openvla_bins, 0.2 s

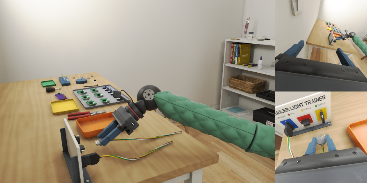R -115 158 801, -75 66 -9, -36 -28 89, 32. L -170 139 164, -38 -5 92, 91 -18 36, 110. Camera 1233, -3 -95 -30

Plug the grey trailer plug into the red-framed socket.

125 128 106 129 120 125 1 128 127 128 128 128 128 255
